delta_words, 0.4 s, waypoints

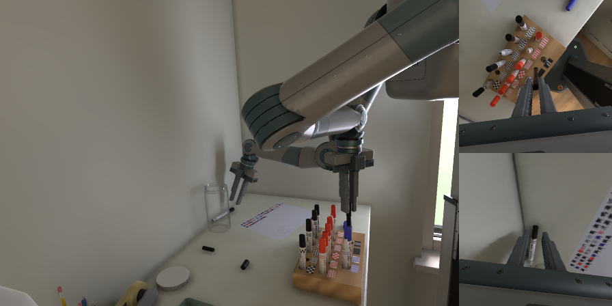R -11 474 1203, -36 93 4, 72 31 -62, 29. L 318 346 755, 0 100 -1, 96 0 29, 14. Base. Camera 530, -2 21 98, 100 8 0

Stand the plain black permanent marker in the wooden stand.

R left 9 down 23 away 1 close 9 L down 17 near 1 close 6 B500500500
